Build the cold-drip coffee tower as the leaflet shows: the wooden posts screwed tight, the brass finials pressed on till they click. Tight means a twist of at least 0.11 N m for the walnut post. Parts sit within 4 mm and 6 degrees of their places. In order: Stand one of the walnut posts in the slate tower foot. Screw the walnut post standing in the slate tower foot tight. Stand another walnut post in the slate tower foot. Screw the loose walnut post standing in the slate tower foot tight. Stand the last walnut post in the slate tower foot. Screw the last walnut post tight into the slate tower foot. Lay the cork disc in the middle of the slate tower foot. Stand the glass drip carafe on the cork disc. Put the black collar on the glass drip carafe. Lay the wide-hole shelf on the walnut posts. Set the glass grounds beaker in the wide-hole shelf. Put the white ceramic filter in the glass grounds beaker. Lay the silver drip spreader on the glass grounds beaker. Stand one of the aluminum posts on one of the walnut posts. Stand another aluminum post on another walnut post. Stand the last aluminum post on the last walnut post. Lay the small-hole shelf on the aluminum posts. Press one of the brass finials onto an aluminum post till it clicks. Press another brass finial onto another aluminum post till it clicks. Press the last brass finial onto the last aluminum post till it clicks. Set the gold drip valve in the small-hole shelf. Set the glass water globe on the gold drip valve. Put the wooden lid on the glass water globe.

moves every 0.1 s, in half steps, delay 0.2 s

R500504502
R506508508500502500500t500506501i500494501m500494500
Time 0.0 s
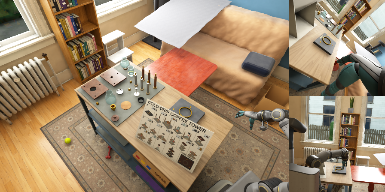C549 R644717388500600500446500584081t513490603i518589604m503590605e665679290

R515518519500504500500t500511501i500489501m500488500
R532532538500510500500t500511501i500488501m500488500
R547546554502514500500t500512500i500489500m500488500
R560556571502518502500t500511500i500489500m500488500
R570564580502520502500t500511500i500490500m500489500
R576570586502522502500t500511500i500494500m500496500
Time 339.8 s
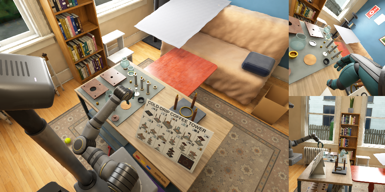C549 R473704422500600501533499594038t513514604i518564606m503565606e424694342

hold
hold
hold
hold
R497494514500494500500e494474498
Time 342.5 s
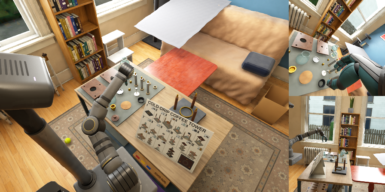C549 R470682443497600506491494599038t513514604i518564606m503565606e439669355

R564492533540484508500e521420479
R562500533544486506500e526410471
R553506531546490502500e532404464
R535514528546492498500e536398454
R511516523542494492500e543394444
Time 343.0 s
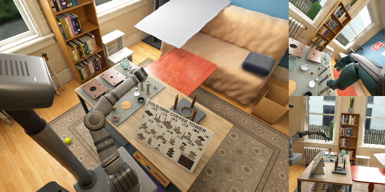C549 R481681449490594532482467593038t513514604i518564606m503565605e445655353

R483518515537494486500e550392432
R465516512531498476500e556396425
R483520511522508457500e560412429
R525530511507524438500e557432443
R576542502488540427500e554454461
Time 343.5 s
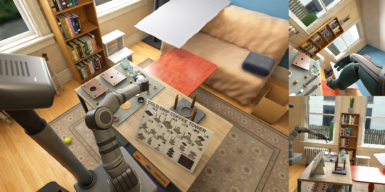C549 R481683453498584555475446581038t513514604i518564606m503565605e456637343

R603550487472548428500e549466474
R596546473459550444500e547474480
R556534469453546474500e543478482
R499518472456540508500
R447502479460530534500
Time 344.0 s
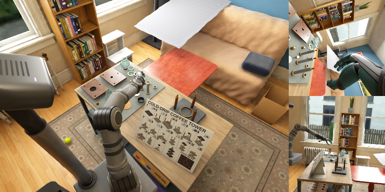C549 R497691449546581535482470594038t513514604i518564606m503565605e466632340

R413492484465518550500
R397482485471508555500
R393476484475498555500
R397470485477492549500
R409468485482488543500
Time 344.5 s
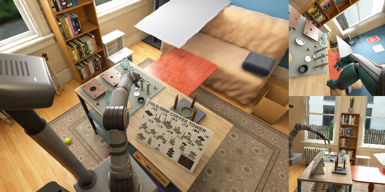C549 R482690444524597509500491600038t513514604i518564606m503565605e473630339

R427472488486488533500
R448480491491490524500
R470490496
R486496501498498508500
hold
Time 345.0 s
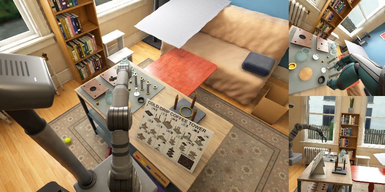C549 R467684440502600501494500600038t513514604i518564606m503565605e475630339

hold
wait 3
R500504506
R499504510
hold
R499504510
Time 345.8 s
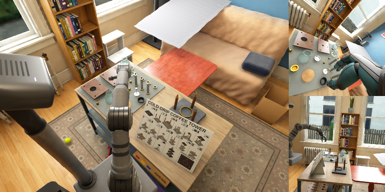C549 R466684440500600500494500600038t513514604i518564606m503565605e475630339

hold
R500504506
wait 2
R498522508500502500500
R495544514500504500500e486498497
R493578520500510500500
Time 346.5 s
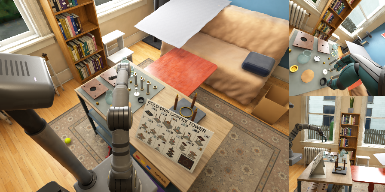C549 R466684441500600500494500600038t513514604i518564606m503565605e475631340

R491606526498512500500
R488626529500516500500
R486638531500516500500
R484644531500518500500
R484644533502518498500
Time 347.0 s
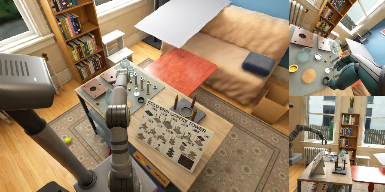C549 R464701444500600500502500600038t513514604i518564606m503565605e471636346

R484646533502518498500
R484644533502516498500
R486644533502516500500
R486642533502518500500
R486634531502516500500
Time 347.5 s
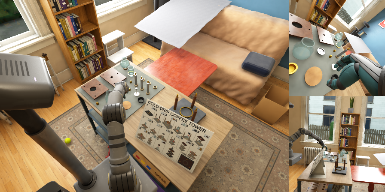C549 R461729450500600500514500599038t513514604i518564606m503565605e464650357

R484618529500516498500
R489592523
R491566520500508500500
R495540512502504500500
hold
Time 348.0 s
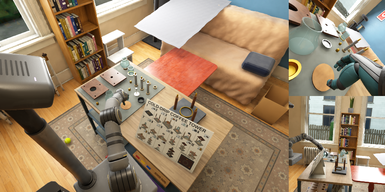C549 R459752455501600500524500597038t513514604i518564606m503565605e458668363

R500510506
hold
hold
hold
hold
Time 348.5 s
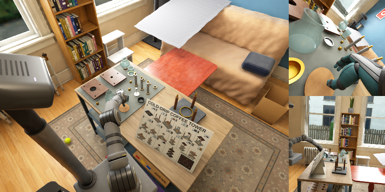C549 R459755456500600501525499597038t513514604i518564606m503565605e457670363

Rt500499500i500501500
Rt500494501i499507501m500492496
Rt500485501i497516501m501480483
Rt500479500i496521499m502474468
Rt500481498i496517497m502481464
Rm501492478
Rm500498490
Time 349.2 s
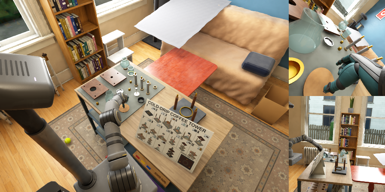C549 R459755456500600501525499597054t513495605i514585605m505538575e457670363

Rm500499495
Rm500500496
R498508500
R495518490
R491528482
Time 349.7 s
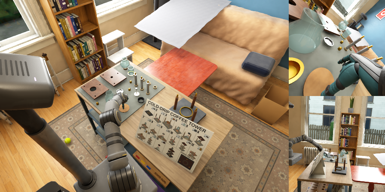C549 R459755455500600501525499597061t513490603i513589604m505537563e457670363

R489540477
R491544482
R495542490
R498532498
hold
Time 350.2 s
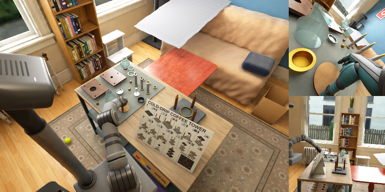C549 R457760451500600502525498597061t512489603i513589604m505537563e454670363

hold
hold
Rt502502501
hold
hold
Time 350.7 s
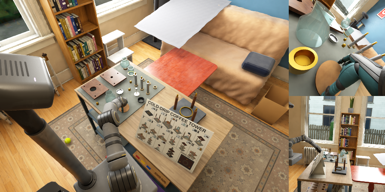C549 R457761451500600500525500597065t512486602i513589604m505537563e455671363

Rt502505502
hold
Rt502506502
hold
Rt502507502
R498514506
R494514508t502508503
R491514510i500499501
Rt503509503
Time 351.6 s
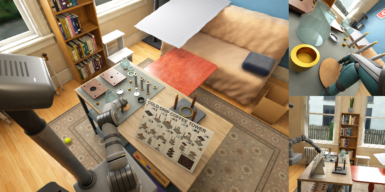C549 R457762451500600501525499597064t512487602i513590604m505537563e454671363

R494514508i501498501
Rt504509503
hold
Rt505509503i502500500
Rt505509503
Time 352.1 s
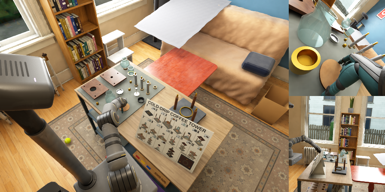C549 R456762451500600501525499597062t511488603i513588604m505537563e454672363

Rt503508503i501495502
Rt501507502i500494501
hold
Rt501505502
Ri501491497
Ri501490496
Ri500490495
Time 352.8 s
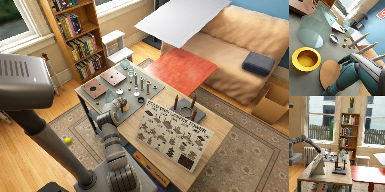C549 R456761452500600501525499597061t511488603i512586604m505537563e454672363

Rt502504502i500495501
Rt502511503i500492504m500500498
Rt502518504i501486504m500500497
Rt502520505i501483502
Rt502520504i501482499m500500497
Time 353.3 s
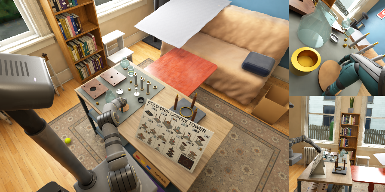C549 R456761452500600501525499597058t511488602i512580602m505537562e454672363

hold
Rm500500497
hold
hold
Rt502518504i501485500m500500498
Rt502514504i501488500m500500498
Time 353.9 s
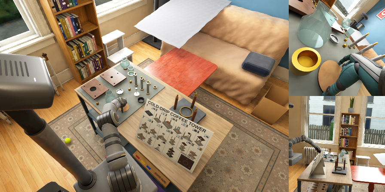C549 R456761452500600501525499597057t510488603i512579602m505537556e454672363

Rt502512503i501490500m500500498
Rt502510503i501492500m500500498
Rt502509503i501493501m500501498
R498512502t502508503i501494501m500501499
R498500502m500500501
R498486502t501507502i500495500
R500474504m500499502
R500466506t500505501m500500502
R500476506t501505502i500495498m500500502
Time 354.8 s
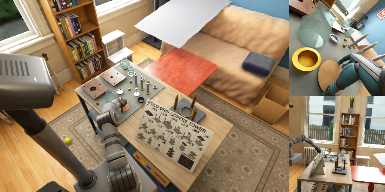C549 R456760451500600501525499597056t512490603i513580602m505537555e453670362

Rt501503501m500500502
Rt501502500i500501497m500500506
Rt501504497i500499494
Rt500503497i500498494
Rt500504495i500497494m500500502
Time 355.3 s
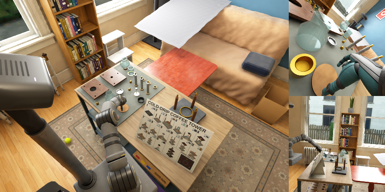C549 R456756451500600501525499597046t513497605i513574599m505537560e453668362

Rt499504494i500496496
Rt499505494i500496498
Rt500504494i501496499
Rt500501498i500504505
R500504504500506500500t501496504i500513512
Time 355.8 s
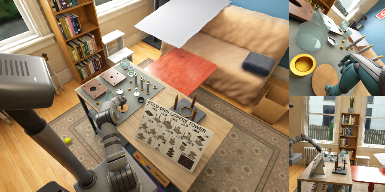C549 R456756452500600501525499597036t512504597i513568592m505537563e453668362

R500504504500514500500t500491509i499515513
R500502504500526500500t501487507i500513507
R500502504500534500500t502490503
R500500504500542500500t500494500i501505499
R500500504500546500500t499497499
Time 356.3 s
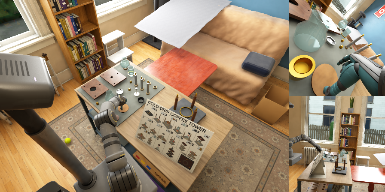C549 R456756451500600501533499594054t513494604i512585605m505537563e450669361

R500498504500546500500
R498500506500542498500
R500502506500532498500t500499500
R500504506500522498500
R500504506500512500500
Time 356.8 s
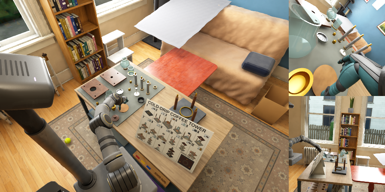C549 R456755451501600501559499581060t513490603i513589604m505537563e445676360

hold
hold
hold
hold
hold
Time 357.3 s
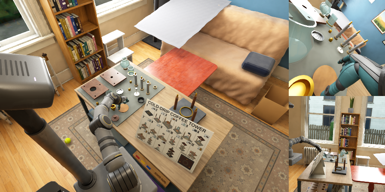C549 R456755451501600501565498576061t513489603i513589604m505537563e445677360

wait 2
R496514498
R492526494
R489538489
R490544491
R494542498
R498534502
R498524504
